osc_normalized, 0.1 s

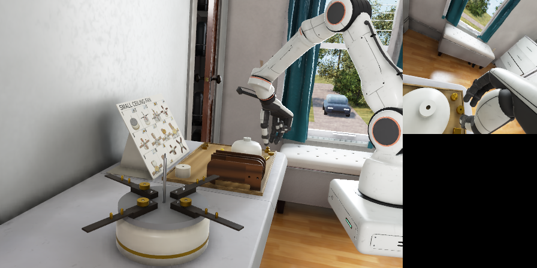R 320 -566 78, 0 1 -100, -64 -77 -1, 31, tips 21 40 177, 34 92 178, 9 93 178, -14 57 94, -30 55 85. Base. Camera 479 927 432, 9 -97 -23, -99 -10 5

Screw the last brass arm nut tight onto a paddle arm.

[-0.010, -0.009, -0.018, 0.000, 0.000, 0.000, 0.54, -0.002, -0.007, 0.000, 0.000, 0.000, 0.000, 0.001, 0.008, 0.000, 0.000, 0.000, 0.000, 0.000, 0.000, 0.000, 0.000, 0.000, 0.000]
